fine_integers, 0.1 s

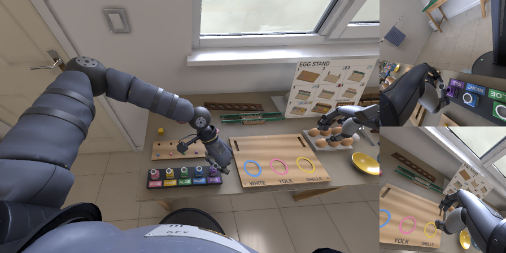R 439 -380 1034, 0 0 -100, 100 0 0, 29, tips 15 25 124, 23 69 125, 6 69 125, -10 40 66, -22 39 59. L 339 -55 874, 0 0 -100, 54 84 0, 7, tips 18 -31 107, 18 -61 108, 6 -45 63, -10 -42 56, -22 -42 51. Base. Head 9 53. Camera 124 12 1396, 60 9 -79, 15 -99 0
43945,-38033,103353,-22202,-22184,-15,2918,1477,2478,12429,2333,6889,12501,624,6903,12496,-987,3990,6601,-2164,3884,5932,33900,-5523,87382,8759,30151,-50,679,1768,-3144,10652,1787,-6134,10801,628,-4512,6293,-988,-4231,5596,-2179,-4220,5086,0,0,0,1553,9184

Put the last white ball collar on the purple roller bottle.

43933,-38037,103348,-22202,-22185,-17,2910,1464,2485,12428,2341,6874,12486,622,6909,12493,-992,3997,6564,-2147,3884,5934,34045,-5527,86769,8787,30247,-196,0,1803,-3867,10338,1903,-5404,10460,631,-4443,6272,-999,-4249,5587,-2141,-4223,5069,-9,0,-4,1549,9182
